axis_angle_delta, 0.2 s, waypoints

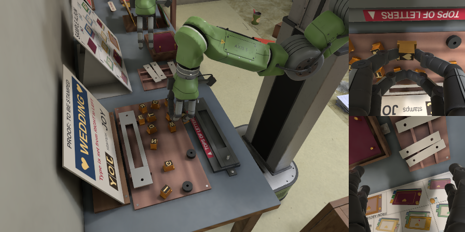R 460 -256 149, -1 0 -100, 42 91 0, 126, tips 18 -74 147, 18 74 147, -18 74 147, -18 -74 147. L 495 100 73, 15 2 -99, 15 99 5, 16, tips 18 15 146, 18 -17 146, -18 -5 142, -18 5 142. Base. Camera 727 585 633, -28 -63 -72, -92 40 1

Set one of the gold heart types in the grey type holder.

right position: 0.0 0.0 0.0
left position: -4.8 -2.3 0.0; rotation: -0.19 0.04 -0.98 41.8; gripper: 0.1; thumb: 0.0 -2.2 -1.0; index: 0.0 3.4 -1.9; middle: 0.0 2.0 -1.1; ring: 0.0 -2.0 -1.2
base: 0.0 0.0 0.0
